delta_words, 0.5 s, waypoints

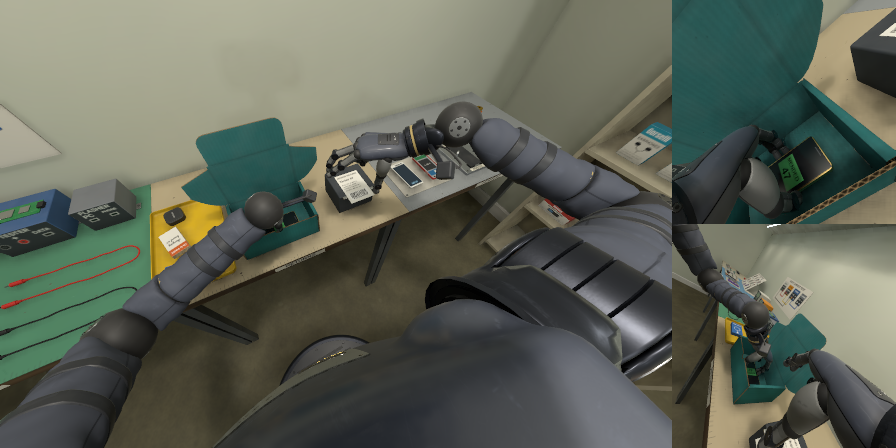R 41 369 368, -38 93 5, -92 -38 12, 96, tips 15 -12 123, 23 106 124, 6 106 125, -10 40 66, -21 39 60. L -174 544 368, -1 100 0, 43 0 -90, 53, tips 15 -11 124, 24 -79 125, 7 -79 125, -11 -42 56, -22 -41 51. Base. Camera 568, 0 83 56, 100 0 0

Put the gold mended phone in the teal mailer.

R right 0t500500500i499500500m499500500r500500501l500500501 L right 1 down 6 near 2 tipaway 0 close 13t500501500i500499500m500499500r501501500l501501501 B500500500
